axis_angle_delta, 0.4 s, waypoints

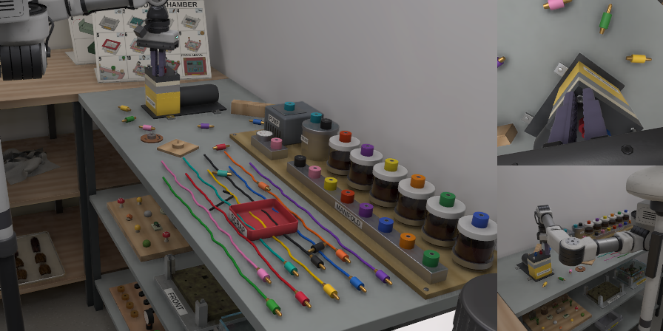R 687 193 140, 0 0 -100, -65 76 0, 9. Base. Camera -174 -1436 680, 54 73 -41, 82 -58 5

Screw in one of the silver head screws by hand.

position: 0.0 0.0 0.0; rotation: 0.00 0.00 -1.00 44.7; gripper: 2.4
